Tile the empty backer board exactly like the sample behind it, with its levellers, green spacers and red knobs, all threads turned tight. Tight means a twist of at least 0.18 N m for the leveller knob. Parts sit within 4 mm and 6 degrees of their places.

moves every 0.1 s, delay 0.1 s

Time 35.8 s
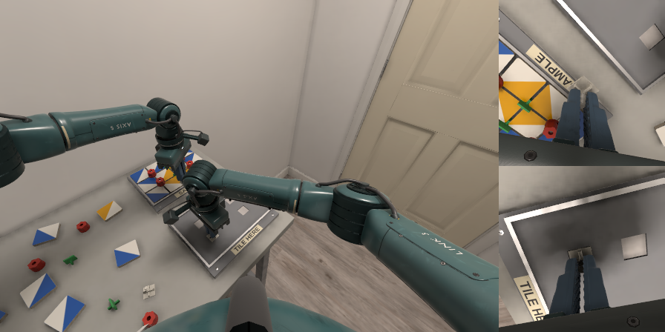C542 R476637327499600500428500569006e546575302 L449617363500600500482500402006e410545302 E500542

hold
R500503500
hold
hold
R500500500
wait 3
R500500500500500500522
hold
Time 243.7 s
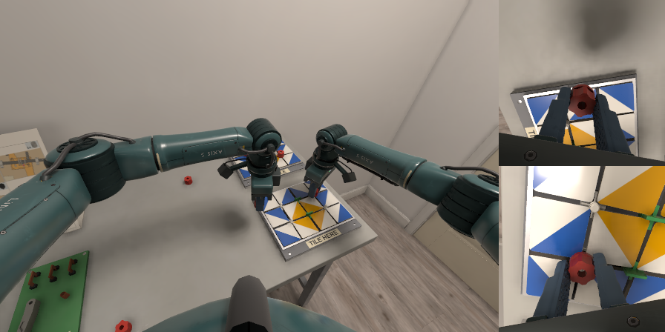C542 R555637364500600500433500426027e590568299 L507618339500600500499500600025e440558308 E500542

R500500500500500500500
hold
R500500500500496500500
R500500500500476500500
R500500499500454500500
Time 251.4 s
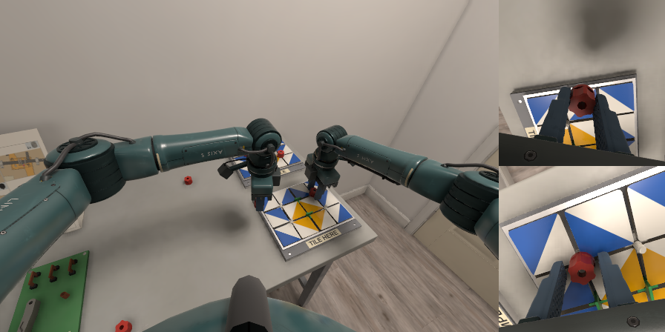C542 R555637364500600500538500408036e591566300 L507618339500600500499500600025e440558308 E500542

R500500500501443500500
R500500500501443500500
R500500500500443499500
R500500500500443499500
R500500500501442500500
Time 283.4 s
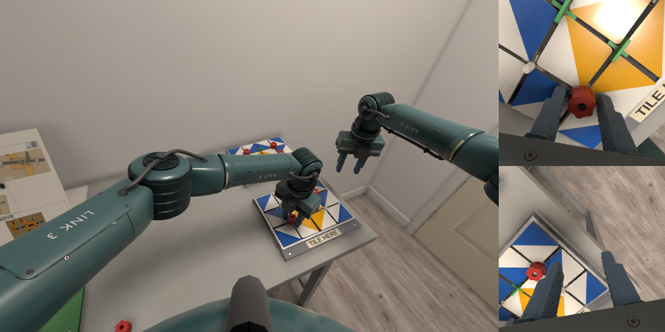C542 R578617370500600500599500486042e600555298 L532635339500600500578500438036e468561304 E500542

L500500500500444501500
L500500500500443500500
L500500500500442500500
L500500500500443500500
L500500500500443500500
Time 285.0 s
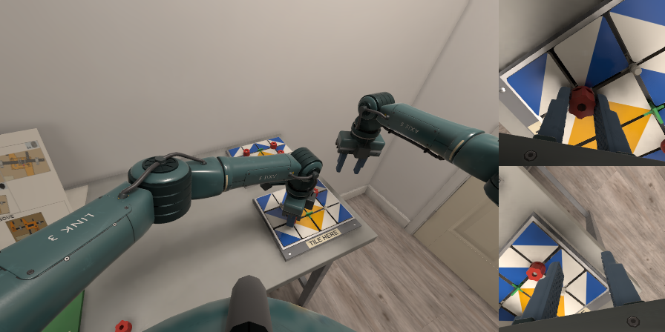C542 R578617370500600500599500486042e600555298 L531635339500600500536500593027e468563304 E500542

L500500500500550500500
L500500500500556500500
L500500500500557500500
L500500500500558500500
L500500500500557500500
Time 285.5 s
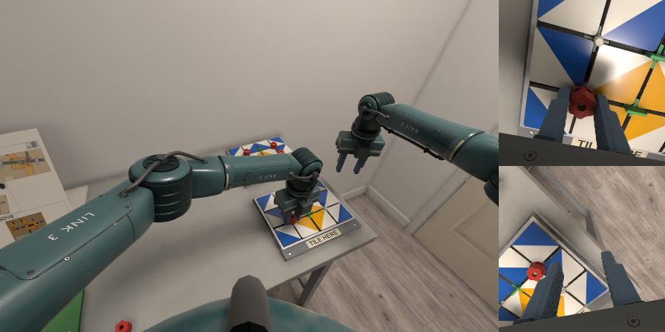C542 R578617370500600500599500486042e600554298 L531635339500600500594500533026e468562304 E500542

L500500500500556500500
L500500500500557500500
L500500500500558500500
L500500500500557499500
L500500500500557499500
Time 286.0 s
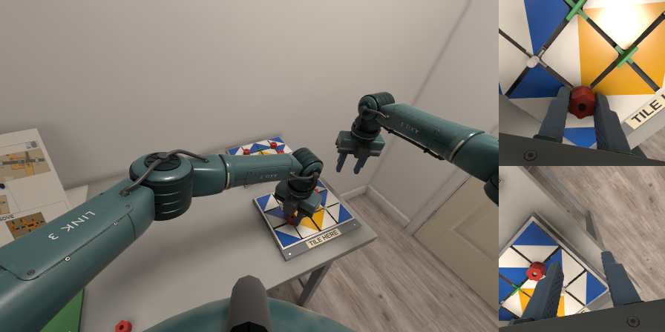C542 R578617370500600500599500486042e600555298 L532636339500600500573501431026e469561304 E500542

L500500500500557500500
L500500500500557500500
L500500500500558500500
L500500500500557500500
L500500500500557500500
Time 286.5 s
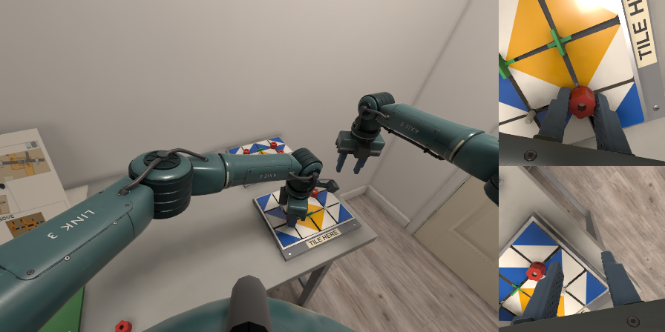C542 R578617370500600500599500486042e600555298 L532636339500600500472500404026e468560304 E500542

L500500500500556500500
L500500500500557500500
L500500500500557500500
L500500500500557500500
L500500500500557500500
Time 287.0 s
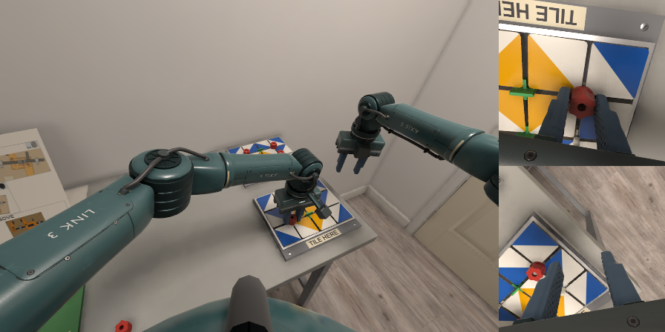C542 R578617370500600500599500486042e600554298 L531636339500600500402500480026e469560304 E500542

L500500500500558500500
L500500500500557500500
L500500500500549500500
L500500500500526500500
hold
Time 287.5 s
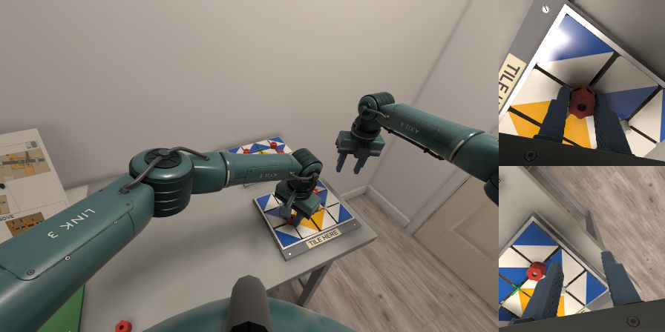C542 R578617370500600500599500486042e600555298 L531636339500600500433500574026e469559304 E500542

hold
L500500500500500500510
hold
hold
hold
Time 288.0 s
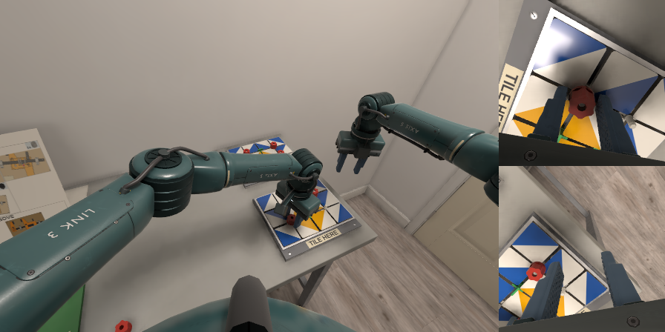C542 R578617370500600500599500486042e600555298 L531636339500600500438500578036e469559304 E500542

L500500500500498500500
L500500500500480500500
L500500500500458500500
L500500500500446500500
L500501500500443500500
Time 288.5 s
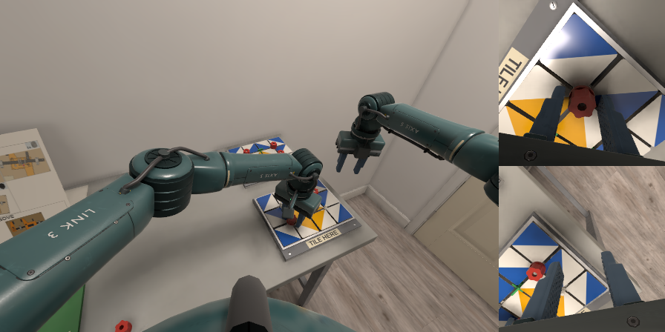C542 R578617370500600500599500486042e600555298 L532636339500600500416500555037e469559304 E500542

L500501500500443500500
L500500500500443500500
L500499500500444500500
L500500500500444500500
L500500500500443500500
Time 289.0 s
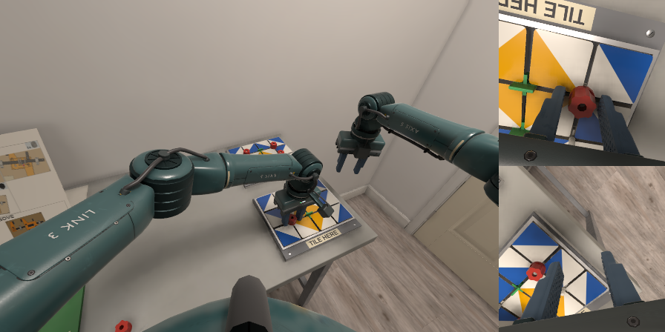C542 R578617370500600500599500486042e600555298 L532636339500600500413500451037e469560304 E500542

L500500500500443500500
L500500500500443500500
L500500500500442500500
L500500501500443500500
L500500500500444500500
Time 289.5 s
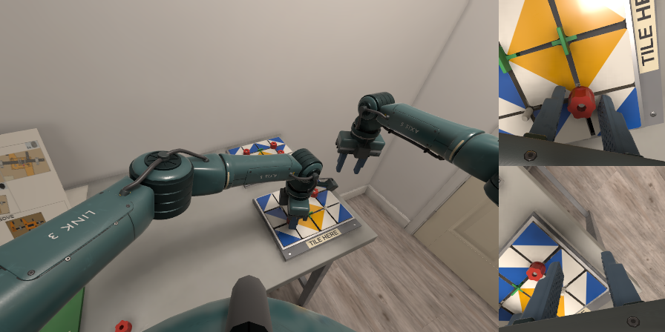C542 R578617370500600500599500486042e600555298 L532636339500600500503500400037e469560304 E500542

L500500500500443501500
L499500500500443501500e501504499
L500500500500443500500
L500500500500443500500
L500500500500443500500
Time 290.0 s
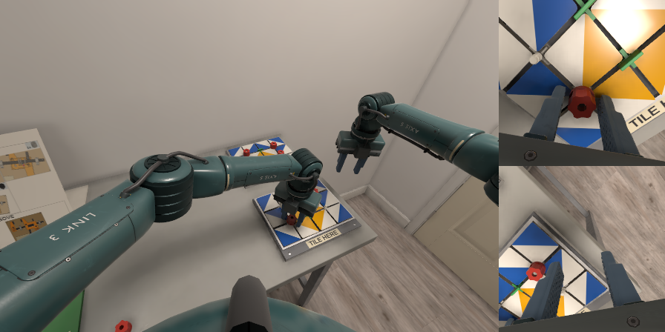C542 R578617370500600500599500486042e600555298 L531636339500600500590500456037e468562304 E500542

L500500500500443500500
L500500500500444501500
L500500500500443501500
L500500500500443500500
L500500500500445500500
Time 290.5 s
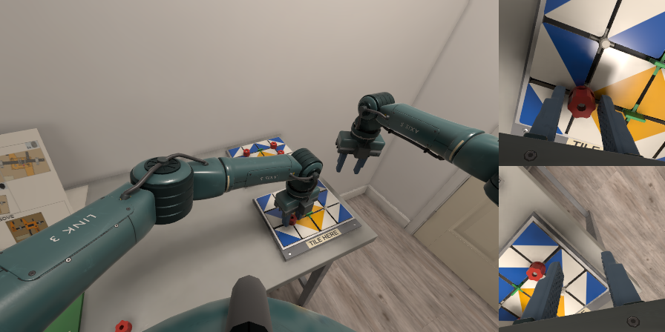C542 R578617370500600500599500486042e600555298 L532636339500600500580500560037e469563303 E500542

L500500500500463500500
L501500500500485500500
L500500500
hold
L500500500500500500463
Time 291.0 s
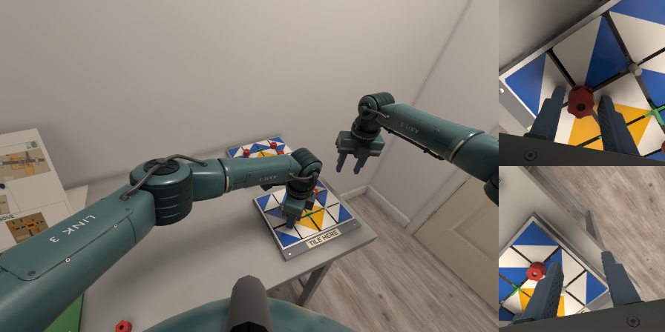C542 R578617370500600500599500486042e600555298 L531636339500600500536500593036e468563303 E500542

hold
hold
hold
hold
hold
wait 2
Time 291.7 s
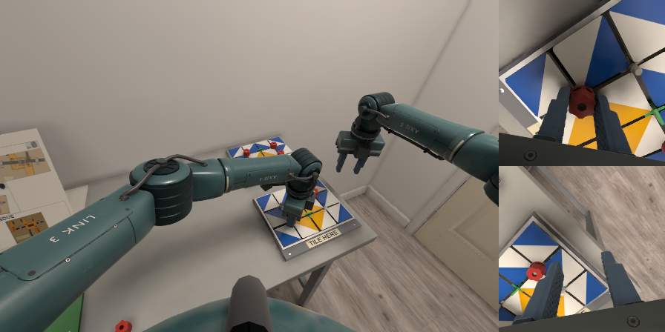C542 R578617370500600500599500486042e600555298 L532636339500600500536500593027e468563303 E500542

L500500500500502500500
L500500500500520500500
L500500500500543500500
L500500500500554500500
L500500500500556500500
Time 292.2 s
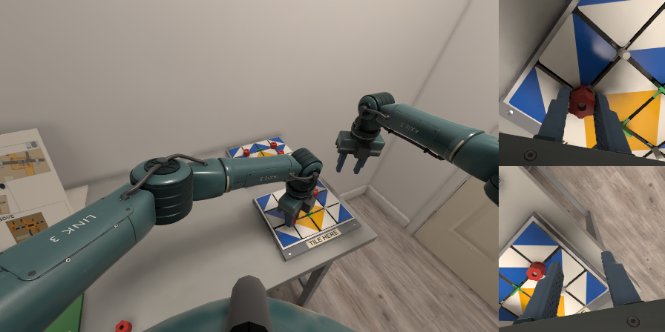C542 R578617370500600500599500486042e600555298 L532636339500600500572500569027e468563303 E500542

L500500500500557499500
L500500500500556499500
L500500500500544500500
L500500500500528500500
L500500500500521500500
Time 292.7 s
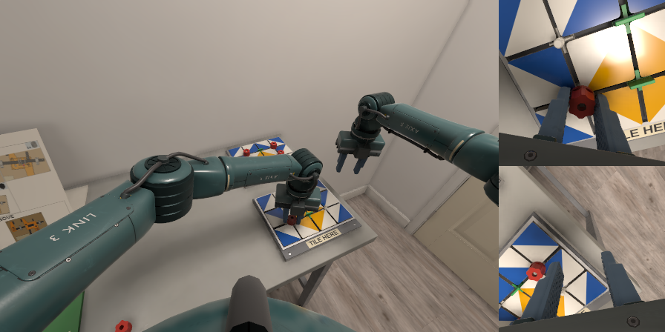C542 R578617370500600500599500486042e600555298 L532636339500600500598500482027e469562303 E500542

L500500500500519500500
L500500500500519500500
L500500500500520499500
L500500500500532499500
L500500500500546500500
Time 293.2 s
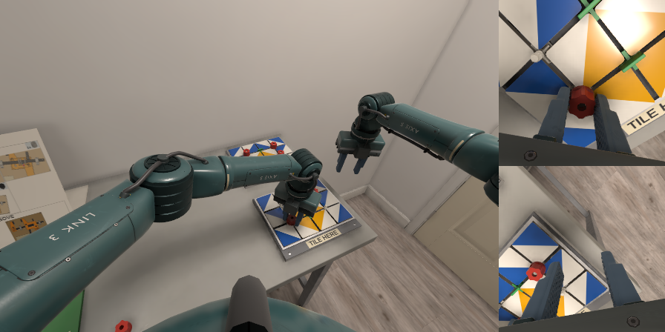C542 R578617370500600500599500486042e600555298 L531636339500600500583500445027e468562304 E500542

L500500500500555500500
L500500500500557500500
L500500500500557500500
L500500500500557500500
L500500500500557500500
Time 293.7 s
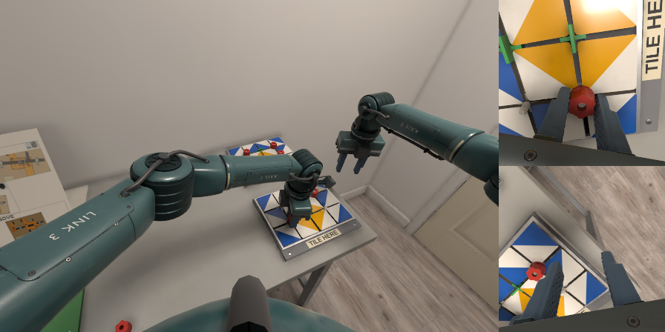C542 R578617370500600500599500486042e600555298 L531636339500600500494500400027e469561304 E500542

L500500500499557500500
L500500500499557500500
L500500500500557499500
L500501500500557499500
L500501500500555500500
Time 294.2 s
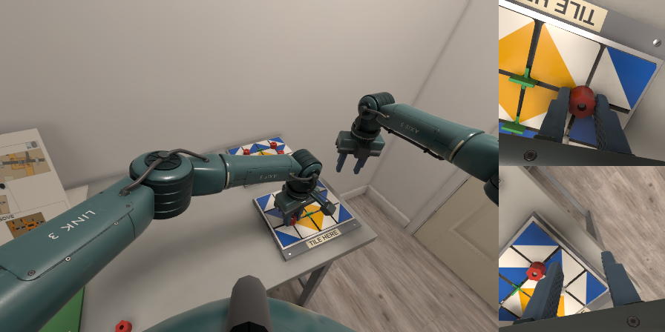C542 R578617370500600500599500486042e600555298 L531636339500600500409500459027e469560304 E500542

L500500500500486500500
hold
hold
hold
hold
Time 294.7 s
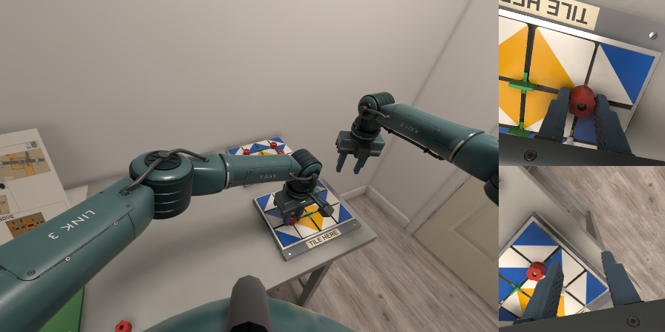C542 R578617370500600500599500486042e600555298 L531636339500600500410500457027e469560304 E500542

L500500499500503500500
L500500499499507500500
L500500500499509500500
L500500500500509500500
L500500500500508500500
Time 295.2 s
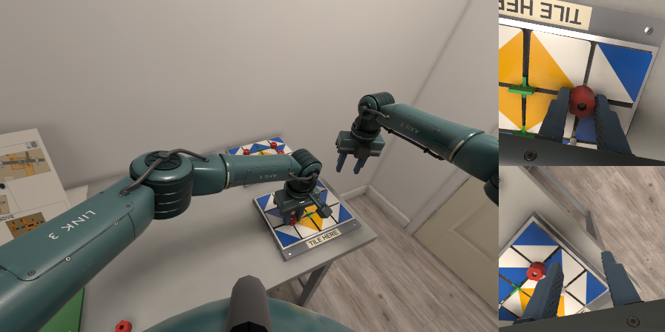C542 R578617370500600500599500486042e600555298 L531636339500600500406500466027e469560304 E500542

L500500500500506500500
hold
hold
R495500498500487500500 L500500500500502500515
R490500497500473500500
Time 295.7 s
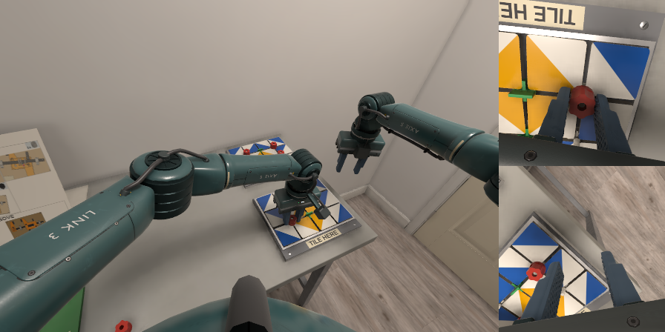C542 R578617369500600500599500489042e600555298 L531636339500600500404500472027e469560304 E500542

R489501496500465499500
R490501497500462499500 L500497500
R494500498500461500500 L500480500
R496500499500462500500 L497462499500498500500
R499500499500469500500 L488457490500492500500
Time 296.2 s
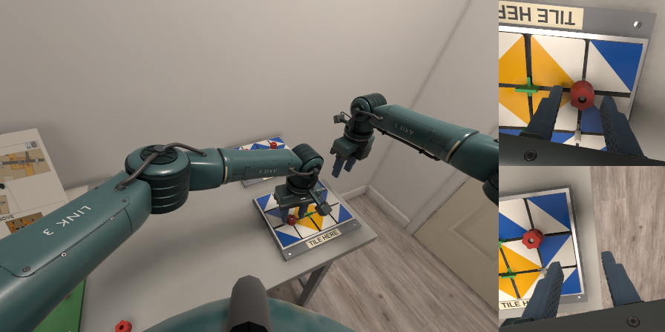C542 R573617368500600500583500555042e599554298 L531630339500600500404500473042e468558305 E500542

R500500500500478500500 L476463480500485500500
R500500500500488500500 L464478471500479500500
L457493464499474500500
R500500500 L455500462499472500500
L455501461499471501500
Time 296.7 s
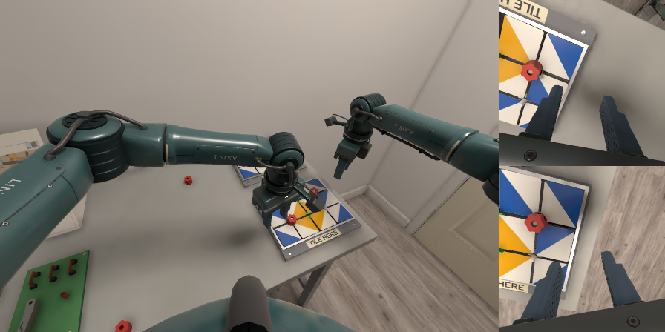C542 R573618368500600500565500576042e600554298 L514617324501600500420501440042e445548310 E500542

L455501461499472501500
L455501462499473500500
L463501469499477500500
L474501477499483501500
L487501488499491501500
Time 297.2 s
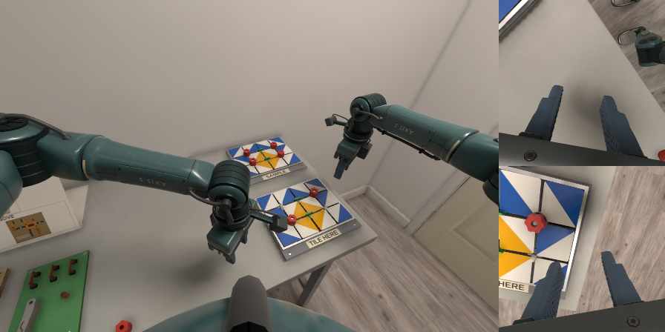C542 R573617368500600500565500576042e600554298 L493617305501600500456501410042e421547307 E500542

hold
hold
hold
B500500502
B501499509
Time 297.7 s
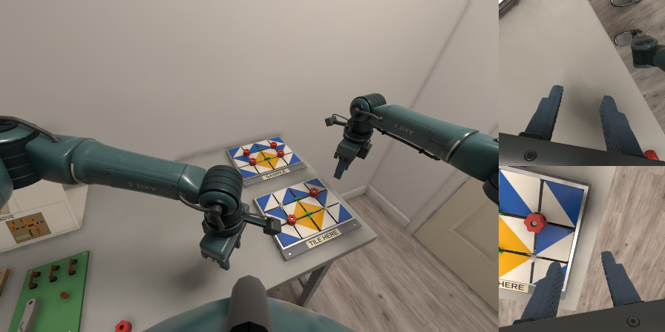C542 R573618368500600500565500576042e599554298 L490617303500600500461500408042e417547305 E500542

B502498520
B502496530
B503495539
B504494548
B504494556
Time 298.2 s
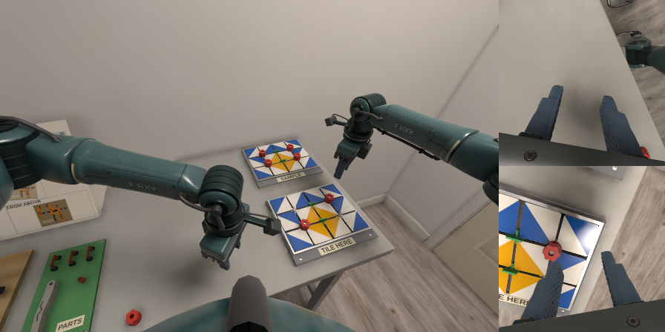C542 R573617368500600500565500576042e601554296 L490617303500600500461500408042e419547307 E500542

B504493562
B505492569
B506492573
B506492575
B506492577
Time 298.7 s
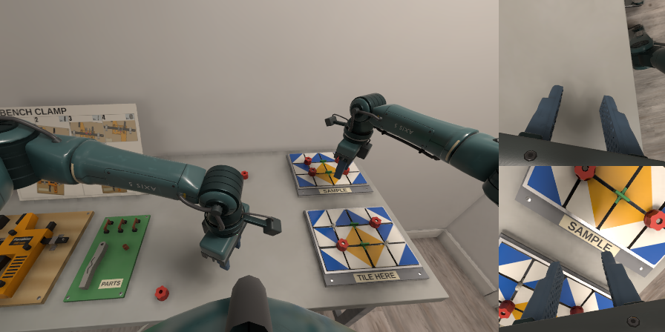C542 R573618368500600500565500576042e601554295 L490617303500600500461500408042e419547308 E500542

B506491578
B506491576
B506492575
B506492570
B505493565
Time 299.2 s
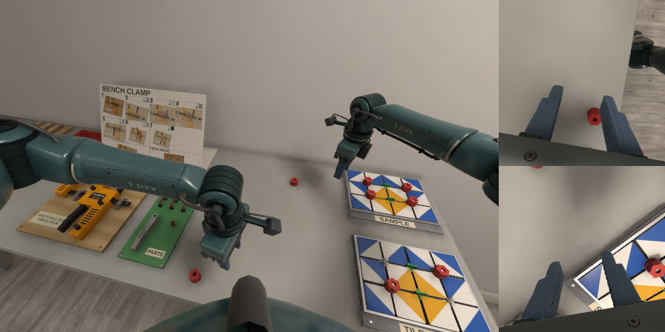C542 R573618368500600500565500576042e601554295 L490617303500600500461500408042e419547307 E500542

B505493558
B504494551
B503495543
B503496535
B502497524
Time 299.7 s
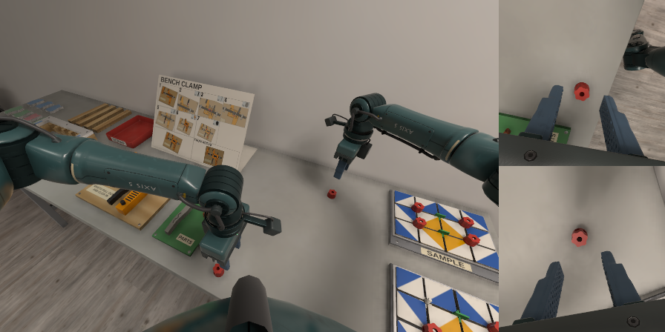C542 R573618368500600500565500576042e600554297 L490617303500600500461500408042e418547306 E500542

B501499514
hold
hold
hold
hold
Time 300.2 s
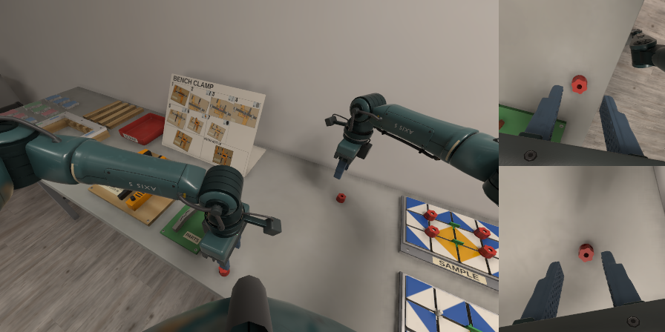C542 R573617368500600500565500576042e599554298 L490617303500600500461500408042e417547305 E500542

hold
R503505497500486500500 L495507502500485500500
R507511494500471500500 L491514503500469500500
R510514492500463500500 L489517504500460500500
R509514492501460500500 L490518504500456500500
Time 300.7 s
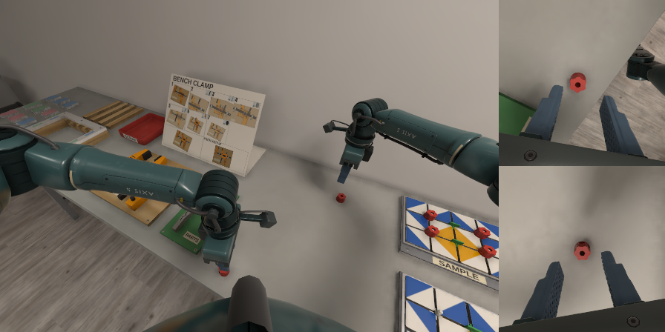C542 R575621366500600500541500591042e601555297 L488621304500600500490500400042e416549304 E500542

R508515493500458500500 L492518502500454500500
R506515495500459500500 L494517501500456500500
R505515497500459500500 L497519501500455501500e499515496
R503515498500458500500 L499521501500457501500
R501517499500458500500 L500524500500469500500
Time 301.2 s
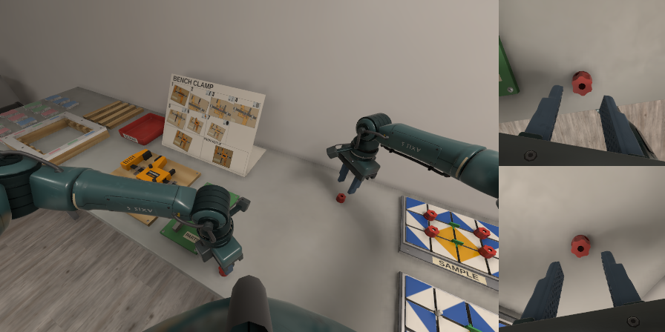C542 R579629363500600500464500593042e604558294 L485632305500600500569500428042e412559301 E500542

R500520500501461500500 L500526500500482500500
R499524500501473500500 L500519500500492500500
R500526500500485500500 L501510500
R500519500500494500500 L500504500
R500510500
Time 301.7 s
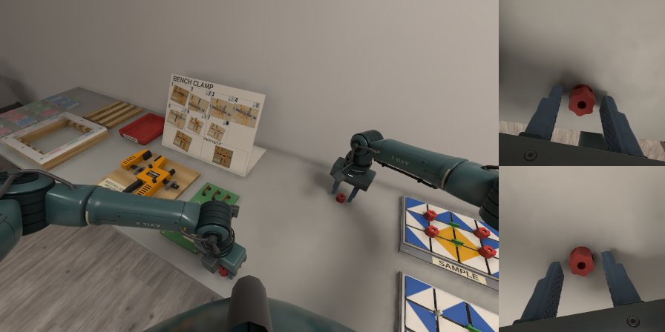C542 R579641363500600500422500563042e601563295 L485642305500600499585500447042e413566299 E500542

hold
R500501500
L500500500
hold
R500500500500500500460 L500500500501500500460
R500500500500500500460 L500500500501500500460
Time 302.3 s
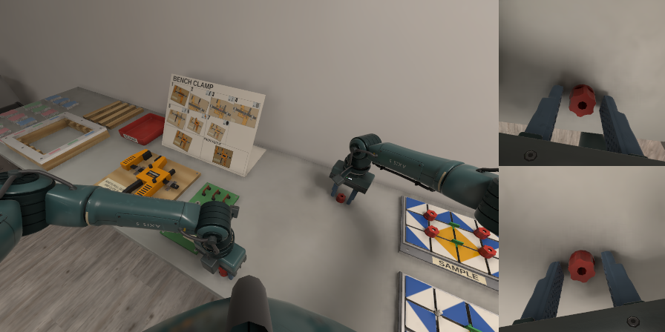C542 R579643363500600500422500563042e600564295 L485642305500600500585500447041e413566299 E500542

R500500500500500500460 L500500500500500500463
R499499500500500500467
hold
R500500500
R501497500 L500497500
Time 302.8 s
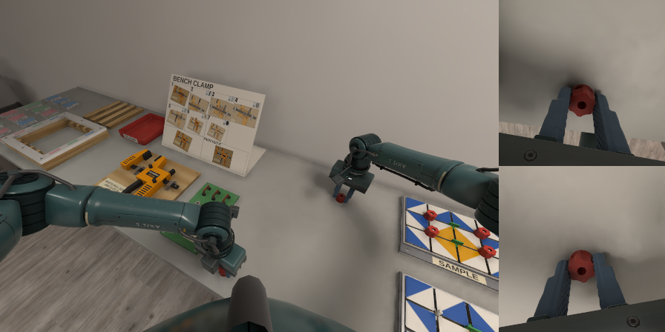C542 R579643363500600500422500563026e600564295 L485642305500600500585500447025e413566299 E500542

R501481500 L500481500
R500462500 L500463500500499500500
R499451497500498500500 L502454501500493500500
R496450491500494500500 L504454504500485500500e500479506
R488463477500483500500 L508467508500474500500e506484507
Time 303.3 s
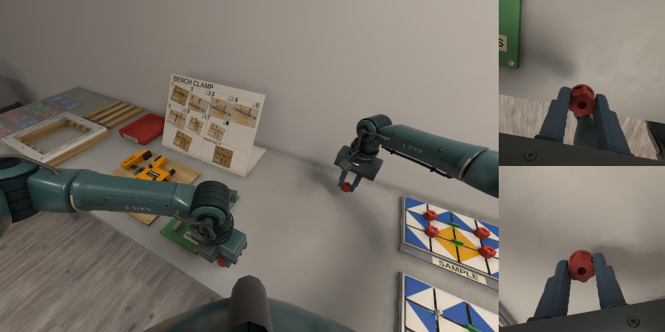C542 R578626362500600501420500561026e605557294 L485625306500600501589500454025e411560300 E500542

R480480462499471499500 L512482511499464500500
R475492453499464499500 L513492512499458500500
R474499450499462500500 L512497512500458500500
R473502449499462500500 L512499512500458500500
R473502450499462500500 L513500512500458500500
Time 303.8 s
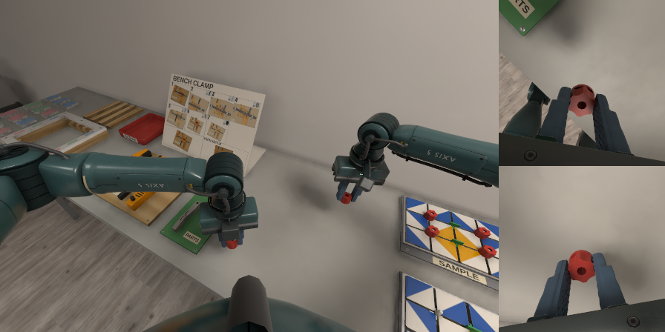C542 R566617340501600501400501506026e616552285 L491617312500600500597500524025e417557303 E500542

R473502450499461500500 L513501512500459500500
R475502451499463500500e506497494 L512500512500459500500
R480501461499470501500 L512500512501458500500
R485500472499479501500 L512500511501459500500
R492501485499489500500 L510500509500467500500
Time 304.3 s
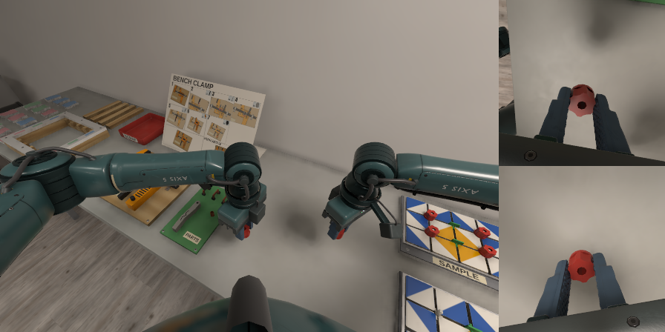C542 R554617315500600500417500444026e619551281 L498617319500600501550500586025e424561305 E500542

R497501495 L507500507500477500500e508500502
L503500504500488500500
L501500501500496500500
hold
hold
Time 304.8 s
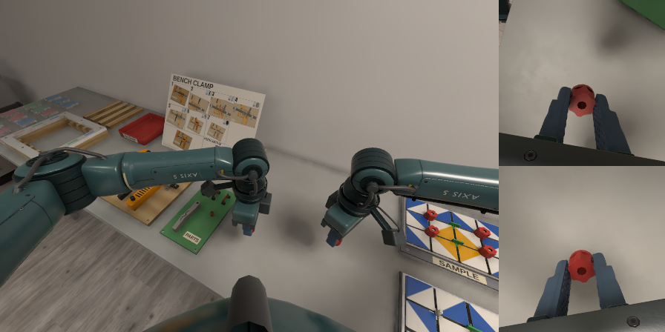C542 R552617313500600500421500439026e619552281 L501617321500600500523500597025e428562306 E500542

B500500499
B499498493
B498493481
R501500500 B497488468
B497484456
B495481445
